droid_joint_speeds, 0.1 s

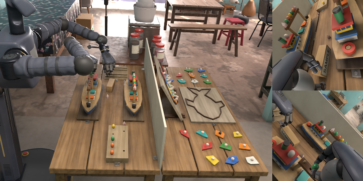R joints 96 13 -89 122 58 -95 97, 415 56 193, 3 1 -100, 98 19 3, 4, tips 15 33 124, 16 59 125, 6 45 62, -10 42 56, -22 42 51. L joints 88 68 -101 98 114 -49 -46, 513 284 83, -1 0 -100, -43 90 0, 29, tips 15 -25 125, 23 -69 126, 6 -69 125, -10 -40 66, -21 -39 60. Torso joints 653. Camera 467 -1463 914, 13 87 -48, 99 -11 6

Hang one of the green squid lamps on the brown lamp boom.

[-0.05, 0.02, -0.03, -0.01, -0.03, 0.04, -0.01, 1.00, 0.000, 0.000, 0.000, 0.000, 0.000, 0.000, 0.000, 0.000, 0.000, 0.000, 0.000, 0.000, 0.000, 0.000, 0.000, 0.00, 0.00, 0.00, 0.00, -0.01, 0.00, 0.01, 0.69, 0.000, 0.000, 0.000, 0.000, 0.000, 0.000, 0.000, 0.000, 0.000, 0.000, 0.000, 0.000, 0.000, 0.000, 0.000, 0.000]
